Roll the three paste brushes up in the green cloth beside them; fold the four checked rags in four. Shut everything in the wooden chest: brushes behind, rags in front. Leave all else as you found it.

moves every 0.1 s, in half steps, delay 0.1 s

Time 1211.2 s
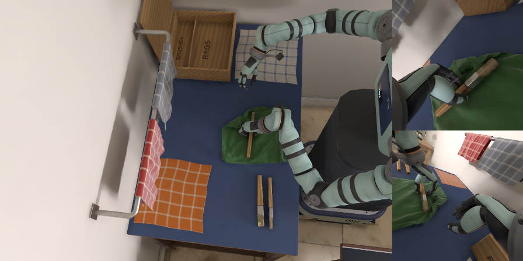C566 R523817434503594465418482446018t513524605i518555605m504555605e607795488 L523835389500600500599500489023t513479605i518443606m504443605e578807320

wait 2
L502494498
L502488498
L502480500
L502474498
L503472492e492496499
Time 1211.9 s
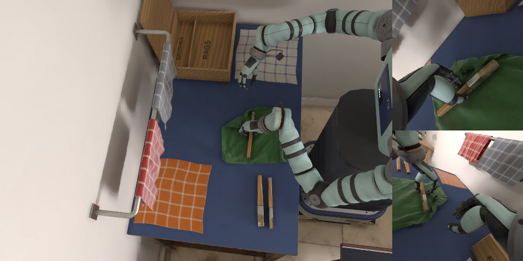C566 R523817434503594465418482446018t513524605i518555605m504555605e607795488 L523832389500600500599500489023t513479605i518443606m504443605e578806321

L504472485e495496493
L508476469e504502481
L512480452500498500500e512506466
L514486440
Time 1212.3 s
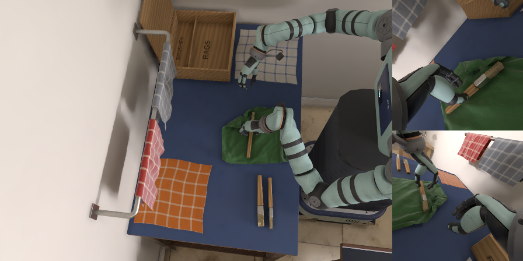C566 R523817434503594465418482446018t513524605i518555605m504555605e607795488 L525826382500600500599500490023t513479605i518443606m504443605e579807316

L516488433
L517490429
L517490431
L515488431500498500500e521500445
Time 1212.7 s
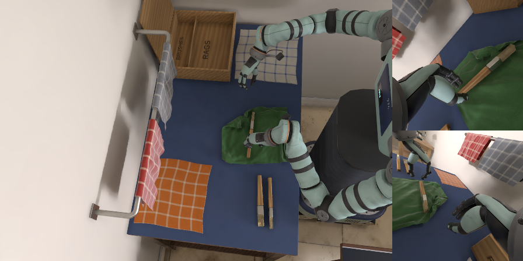C566 R523817434503594465418482446018t513524605i518555605m504555605e607795488 L528824367500600500599500490023t513479605i518443606m504443605e585809304

L515490429e521496443
L517494429e525494442
L515498431498498500500e529492442
L515502431e531488442
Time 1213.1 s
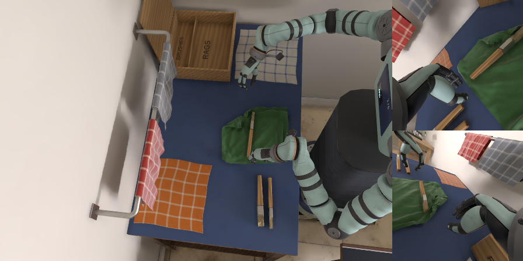C566 R523817434503594465418482446018t513524605i518555605m504555605e607795488 L531823354500600501600500491023t513479605i518443606m504443605e591808291

L515504429
L513506430500498498500
L513508432500496498500
L513508432
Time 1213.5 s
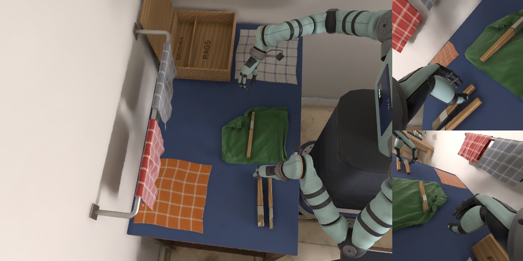C566 R523817434503594465418482446018t513524605i518555605m504555605e607795488 L534825339500600500600500492023t513479605i518443606m504443605e600804278

L513506432500498500500
L514506434
L512506440498498500500
L509504457
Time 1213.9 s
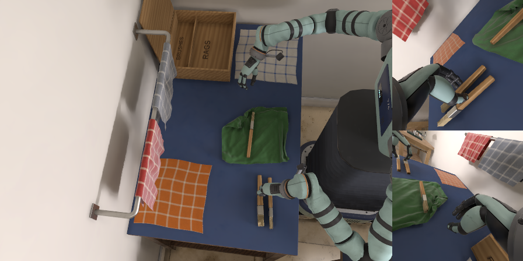C566 R523817434503594465418482446018t513524605i518555605m504555605e607795488 L537827324500600500600500494023t513479605i518443606m504443605e610798267

L507500473500498502500
L504500487
hold
hold
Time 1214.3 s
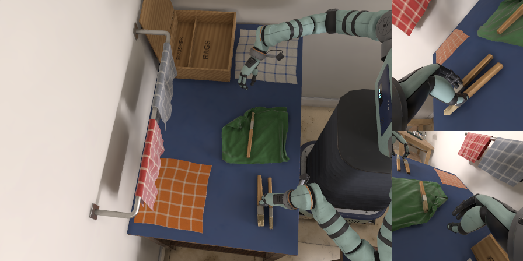C566 R523817434503594465418483446018t513524605i518555605m504555605e607795488 L538828319500600500600500495023t513479605i518443606m504443605e613797264

hold
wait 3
L502498502
hold
hold
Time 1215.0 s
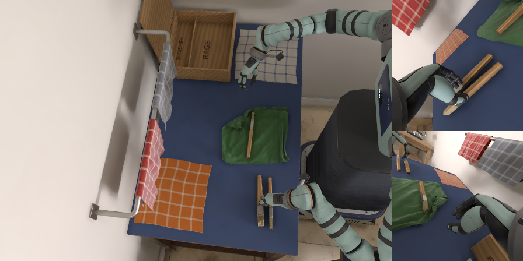C566 R523817434503594465418483446018t513524605i518555605m504555605e607795488 L538828319500600500600500495023t513479605i518443606m504443605e613797264

hold
L502498500
L502502500
L502508500
L502512500
L502516500
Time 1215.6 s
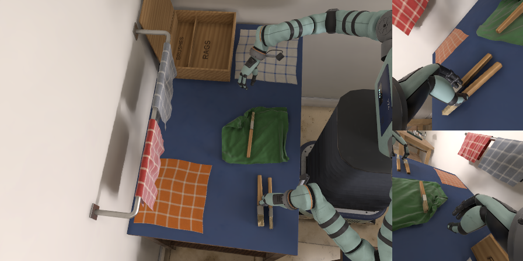C566 R523817434503594465418483446018t513524605i518555605m504555605e607795488 L538829319500600500600500495023t513479605i518443606m504443605e613797265

L504516499500502500500
L502514500
L502512502
L502510500
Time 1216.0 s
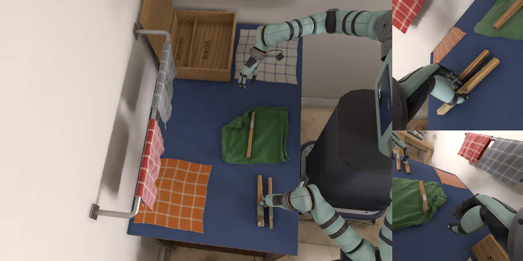C566 R523817434503594465418483446018t513524605i518555605m504555605e607795488 L538833319500600500600500494023t513479605i518443606m504443605e615798265

L502506500
hold
hold
hold
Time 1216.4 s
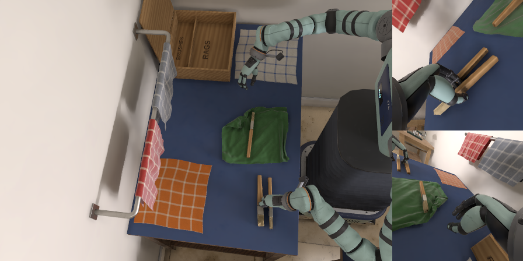C566 R523817434503594465418483446018t513524605i518555605m504555605e607795488 L538835319500600500600500494023t513479605i518443606m504443605e615799266

Lt500494500i500507500m500504501
hold
Li500507499m500504500
Lt500495500i500507500m500506500
Lt500495500i500505500m500506500
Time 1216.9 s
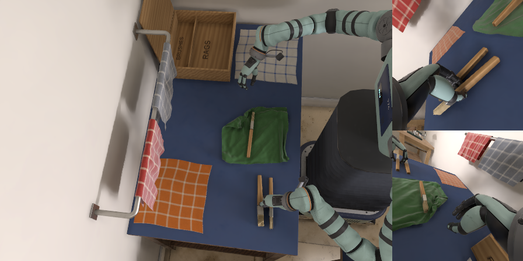C566 R523817434503594465418483446018t513524605i518555605m504555605e607795488 L538835319500600500600500494012t513474605i518450606m504448605e615799266

Lt500500499i500501500m500505500
Lt500496499i499505498m500501499
Lt501490497i499508497m500502498
Lt501485496i499510497m500502498
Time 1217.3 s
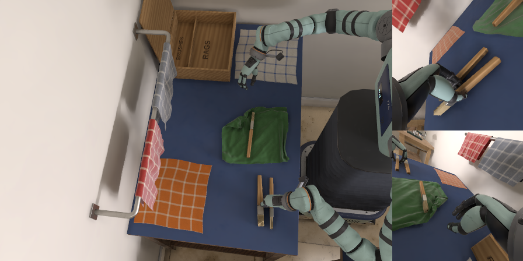C566 R523817434503594465418483446018t513524605i518555605m504555605e607795488 L538835319500600500600500494010t513474605i518452606m504451605e615799266

Lt502485495m500503498
Li499510496
hold
Lm500504498
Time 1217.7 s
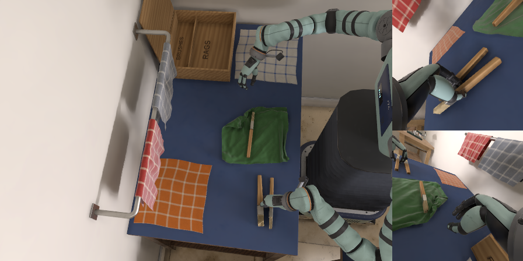C566 R523817434503594465418483446018t513524605i518555605m504555605e607795488 L538835319500600500600500494008t512472604i517452606m504450605e615799266

hold
hold
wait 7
L502492500
L502486500
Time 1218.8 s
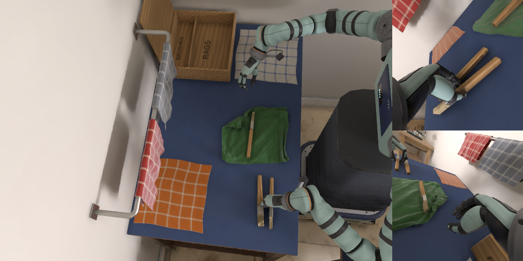C566 R523817434503594465418483446018t513524605i518555605m504555605e607795488 L538835319500600500600500494008t512472604i517452606m503451605e615799266

L502476500
L500470502
L499470510
L501470520
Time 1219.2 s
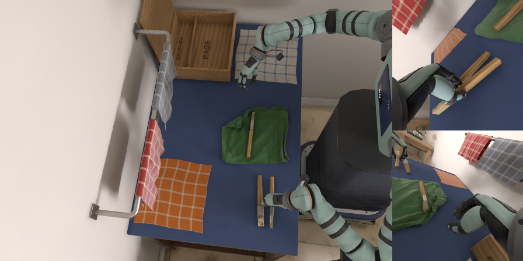C566 R523817434503594465418483446018t513524605i518555605m504555605e607795488 L538829320500600500600500494008t512472604i517452606m503451605e613798265

L499478538
L497484555500502500500
L496488565
L497492569500502500500t501487496m500503499e454524550
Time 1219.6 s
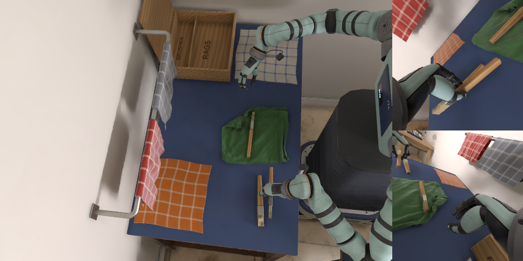C566 R523817434503594465418483446018t513524605i518555605m504555605e607795488 L537826331500600500600500493008t512472604i517452606m503451605e605802273

L497492569
L495492569500502500500
L495492569
L497492571500502500500
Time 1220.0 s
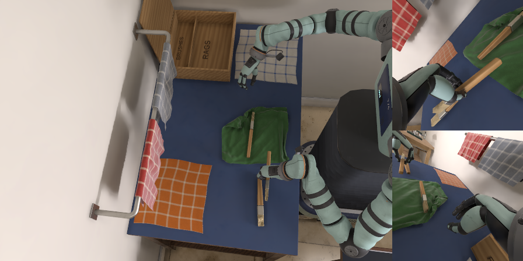C566 R523817434503594465418483446018t513524605i518555605m504555605e607795488 L536825346500600500600500492009t512472604i517452606m503450605e596808286

L497496571
L497498569502502500500
L497502567
L497504569500504502500e475502554
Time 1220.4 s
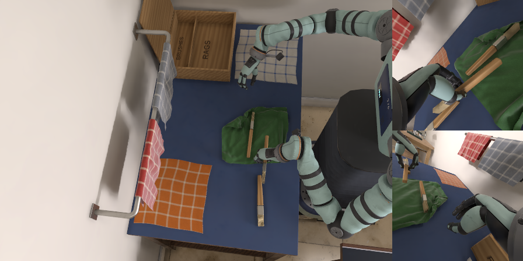C566 R523817434503594465418483446018t513524605i518555605m504555605e607795488 L534826362501600500600499491009t512472604i517452606m503450605e591811300

L497504569500504502500e472498552
L497504569e477498553
L497504567502502500500e479496553
L498504563e480494547
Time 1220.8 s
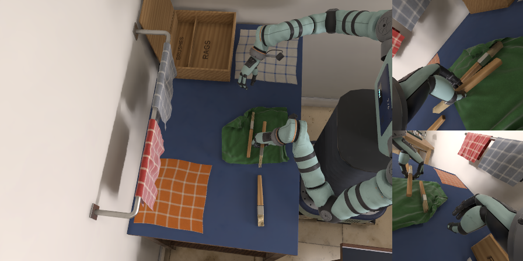C566 R523817434503594465418483446018t513524605i518555605m504555605e607795488 L533827378500600500599500489009t512472604i517452606m503450605e585811312

L498508551
L498510534500502502500
L500512518
L503514506502502500500
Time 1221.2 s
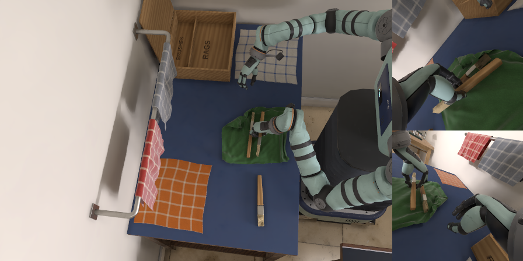C566 R523817434503594465418482446018t513524605i518555605m504555605e607795488 L532830387500600499599500488009t512472604i517452606m503450605e583810318

L502514500
L502514498
L502510498
L502504498
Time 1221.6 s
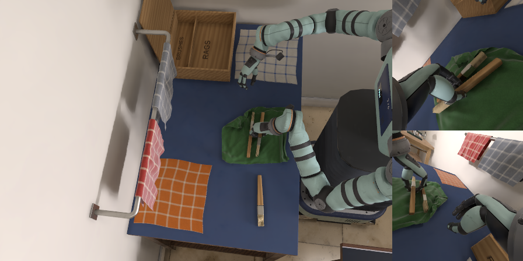C566 R523817434503594465418482446018t513524605i518555605m504555605e607795488 L532834387500600500599500487009t512472604i517452606m503450605e583810317

L502500498
hold
hold
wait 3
L499496496
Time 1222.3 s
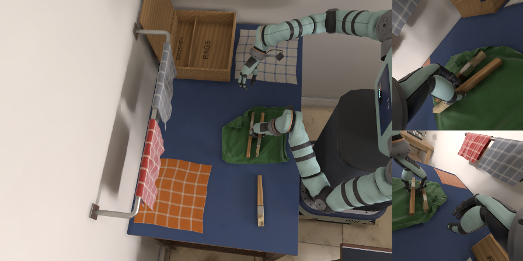C566 R523817434503594465418482446018t513524605i518555605m504555605e607795488 L532834387500600500599500487009t512472604i517452606m503450605e583810317

hold
hold
hold
L502498498500490500500
L502498498500484500500
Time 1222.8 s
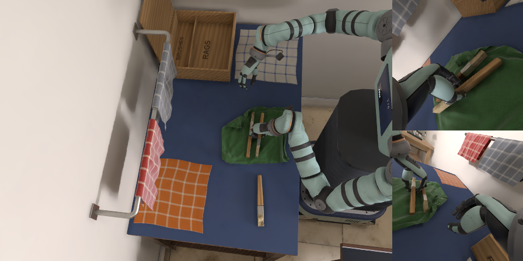C566 R523817434503594465418482446018t513524605i518555605m504555605e607795488 L532834386500600500599500489009t512472604i517452606m503450605e584811318

L502496500500488500500
L502496500
hold
hold
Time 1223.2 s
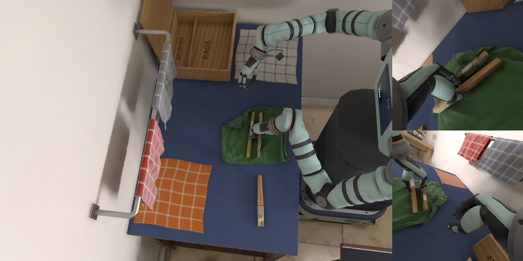C566 R523817434503594465418482446018t513524605i518555605m504555605e607795488 L532834386500600500600500496009t512472604i517452606m503450605e585811320

Lt501493498i500505498m500502499
Lt499500500i500501500m500501500
Lt500501500i500499500m500499500
Lt500501500i500498500m500498500
Lt500502500i500498500m500497500
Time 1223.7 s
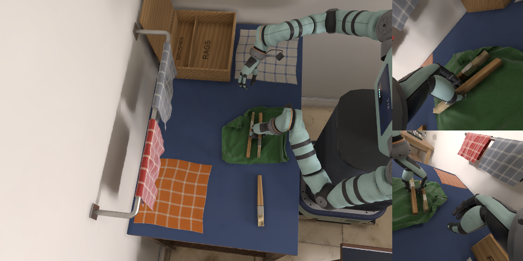C566 R523817434503594465418482446018t513524605i518555605m504555605e607795488 L532834386500600500600500496012t511474605i517451606m503450605e585811320

Lt500502500i500497500m500497500
Lt501504500i500493500m500495500
Lt501502500
Li500496500
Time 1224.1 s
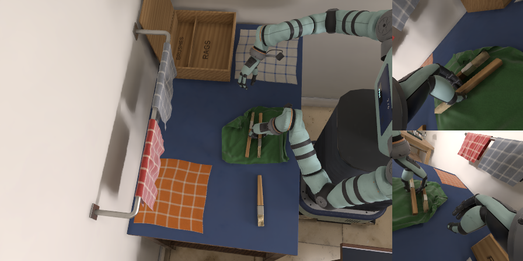C566 R523817434503594465418482446018t513524605i518555605m504555605e607795488 L532834386500600500600500496019t512477605i517446606m503445605e585811320

Li500499499
hold
hold
hold
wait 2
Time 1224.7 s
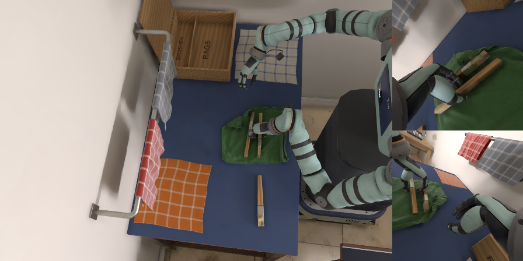C566 R523817434503594465418482446018t513524605i518555605m504555605e607795488 L532834386500600500600500496021t512478605i517444605m503444605e585811320

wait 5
L502494498
L502488498
L502480498e490492499
L502476500e484490498
L502474498e484490500
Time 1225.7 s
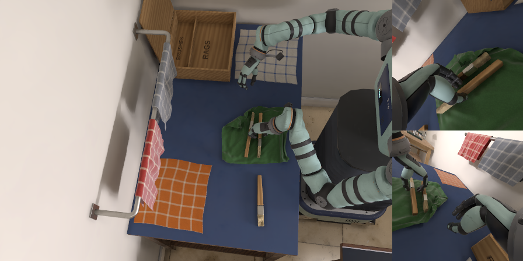C566 R523817434503594465418482446018t513524605i518555605m504555605e607795488 L532831386500600500600500496022t512478605i517444605m503444605e584810320

L502474498e486492500
L502478498
L502486498
L502492500
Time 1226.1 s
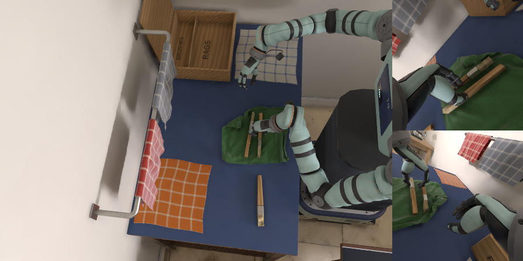C566 R523817434503594465418482446018t513524605i518555605m504555605e607795488 L532827386500600500600500496022t512478605i517444605m503444605e582809320

hold
hold
hold
L500496488t501505500i500495500m500495500
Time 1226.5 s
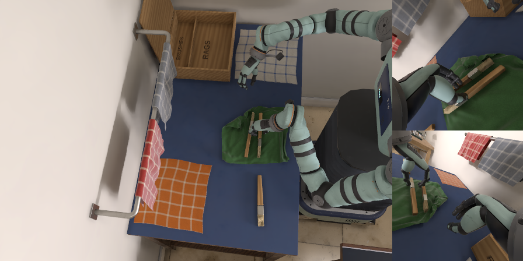C566 R523817434503594465418482446018t513524605i518555605m504555605e607795488 L532827387500600500600500496022t512478605i517444605m503444605e582809320

L501494476t501507500i500493500m500493500
L501492460
L499492444e504500451
L500492434
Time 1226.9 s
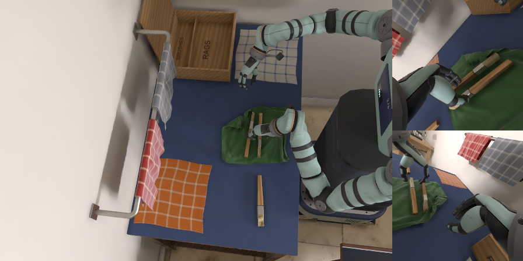C566 R523817434503594465418482446018t513524605i518555605m504555605e607795488 L532826376500600500600500496035t513484605i517437605m503437605e583810313

L499490430500502500500
L499490430
L499492430e512490438
L499494430e512486436
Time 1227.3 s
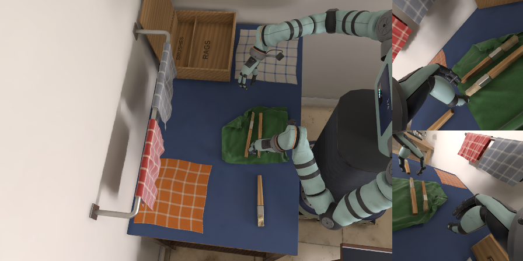C566 R523817434503594465418482446018t513524605i518555605m504555605e607795488 L532824363500600501600500495035t513484605i517437605m503437605e587809300

L497496430e516484437
L497500430e518482439
L497502430
L497506430498498500500
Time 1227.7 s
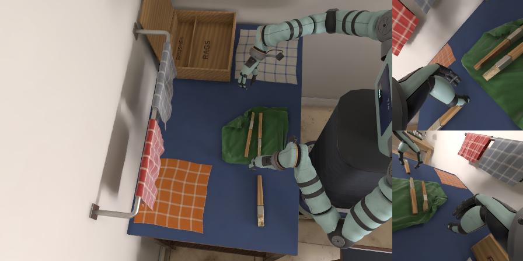C566 R523817434503594465418482446018t513524605i518555605m504555605e607795488 L531825347500600500600500495035t513484605i517437605m503437605e591805285

L497508430
L497508432
L497508432
L498508434500498500500
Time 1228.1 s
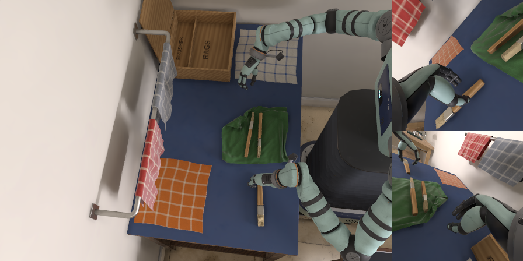C566 R523817434503594465418482446018t513524605i518555605m504555605e607795488 L530827332500600500600500495035t513484605i517437605m503437605e598800273

L498506440
L498504456
L498502472
hold
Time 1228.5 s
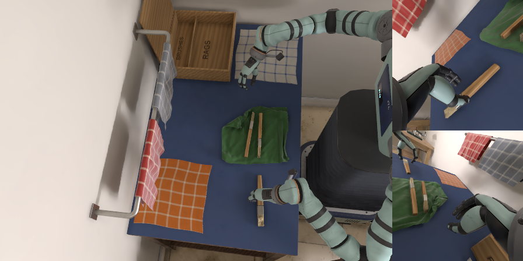C566 R523817434503594465418483446018t513524605i518555605m504555605e607795488 L529829322500600500600500496035t513484605i517437605m503437605e603796267

L502498498
hold
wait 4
L502498502
hold
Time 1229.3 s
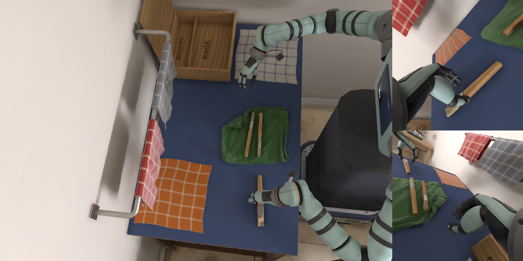C566 R523817434503594465418483446018t513524605i518555605m504555605e607795488 L529829321500600500600500496035t513484605i517437605m503437605e603796267

L502496502
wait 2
L502500500
L502504500
L502508500
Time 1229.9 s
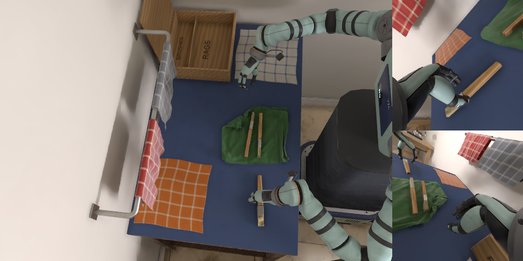C566 R523817434503594465418483446018t513524605i518555605m504555605e607795488 L529829322500600500600500496035t513484605i517437605m503437605e604796267

L502512500
L502516500
L502516500
L504516499
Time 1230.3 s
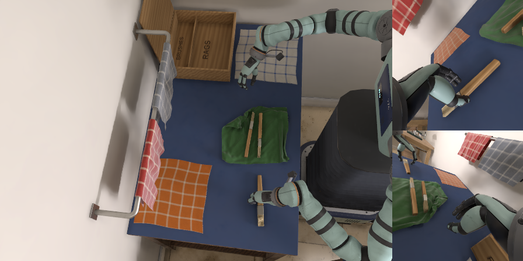C566 R523817434503594465418483446018t513524605i518555605m504555605e607795488 L529833322500600500600500496035t513484605i517437605m503437605e605797267

L504514499
L502510500
L502504500
L502500500
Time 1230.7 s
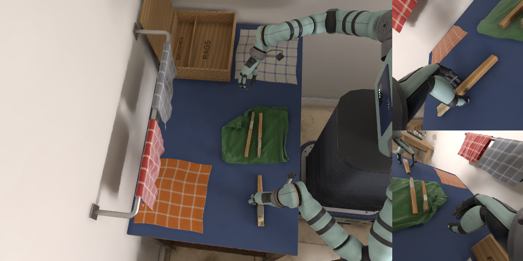C566 R523817434503594465418483446018t513524605i518555605m504555605e607795488 L530836322500600500600500496035t513484605i517437605m503437605e606798268

hold
hold
Lt500496500i500502500m500503500
Lt500493500i500504500m500505500
Li500504500m500505500
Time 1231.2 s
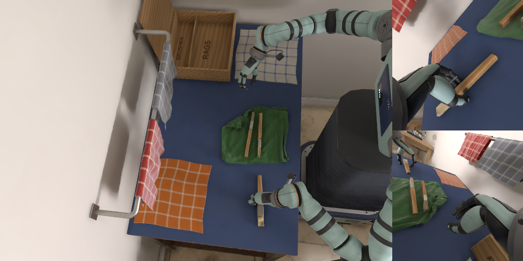C566 R523817434503594465418483446018t513524605i518555605m504555605e607795488 L530836322500600500600500496030t513481605i517438605m503439605e606798268

Lt500494500i500504500m500505500
Lt500495500i500504500m500505500
Lt500496500i500504500m500505500
Lt500495500i500504501m500505500
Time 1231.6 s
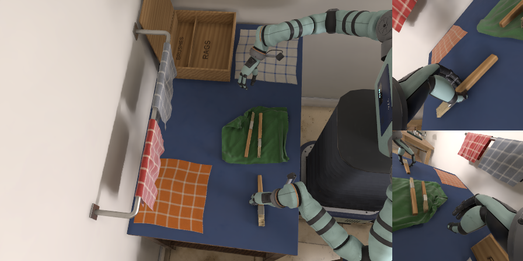C566 R523817434503594465418483446018t513524605i518555605m504555605e607795488 L530836322500600500600500496019t513476605i517443605m503444606e606798268

Lt500500499i500504500m500500499
Li500505500
Lt500493498i500503499m500503499
Lt501487497i500504498m500505499
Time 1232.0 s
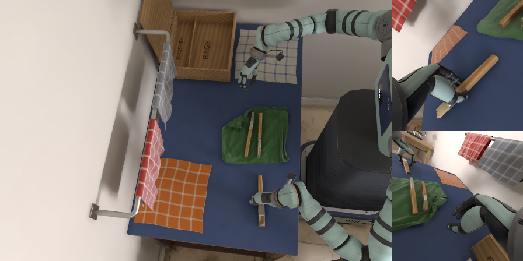C566 R523817434503594465418483446018t513524605i518555605m504555605e607795488 L530836322500600500600500496019t513477604i517446606m503445605e606798268

Lt501484496i500506498m500506499
Li500507497
Li500508498m501506498
hold
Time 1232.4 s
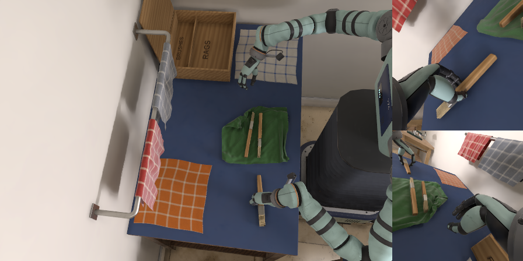C566 R523817434503594465418483446018t513524605i518555605m504555605e607795488 L530836322500600500600500496016t513474604i518445605m503445606e606798268

hold
hold
hold
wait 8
L502492500
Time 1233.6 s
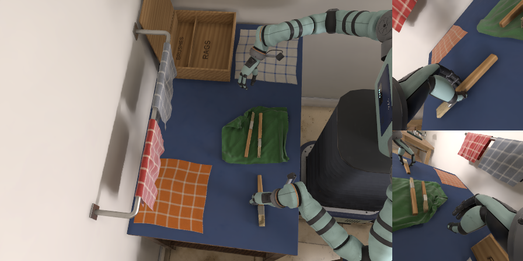C566 R523817434503594465418483446018t513524605i518555605m504555605e607795488 L530836322500600500600500496016t513474605i518446605m504445606e606798268

L502486500
L502478500
L502472502
L503470508
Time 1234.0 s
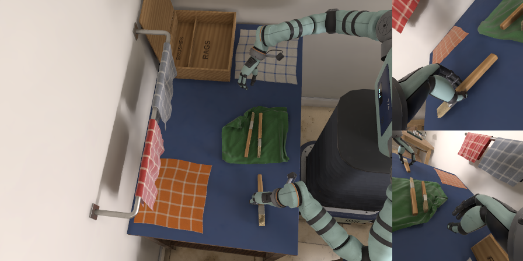C566 R523817434503594465418483446018t513524605i518555605m504555605e607795488 L530833322500600500600500496016t513474605i518446605m504445606e605797267

L506470517t501487496m500507497
L511476535
L513484551500502500500
L516490560500504500500
